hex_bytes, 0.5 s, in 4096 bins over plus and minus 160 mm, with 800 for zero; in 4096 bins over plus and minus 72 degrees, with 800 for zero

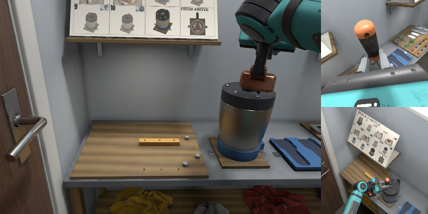R 272 94 586, 42 41 81, 89 0 -47, 26. Base. Camera 451, 1 41 91, 100 -3 0

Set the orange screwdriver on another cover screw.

79E80183580A7F47F6DAB800800800
